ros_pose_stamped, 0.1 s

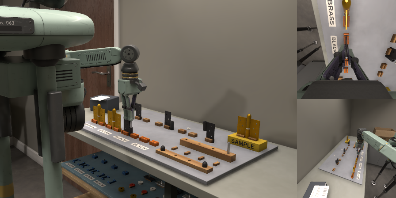R 574 56 99, 0 0 -100, 99 -10 0, 7. Base. Camera -294 -798 425, 74 64 -21, 66 -75 2
pose: {position: {x: 0.5740, y: 0.0560, z: 0.0986}, orientation: {x: 0.742, y: 0.670, z: -0.001, w: 0.001}}
gripper: {position: 0.0065}
base: {forward: 0.0000, left: 0.0000, turn_left: 0.000}

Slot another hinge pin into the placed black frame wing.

pose: {position: {x: 0.5740, y: 0.0560, z: 0.0932}, orientation: {x: 0.742, y: 0.670, z: -0.001, w: 0.001}}
gripper: {position: 0.0000}
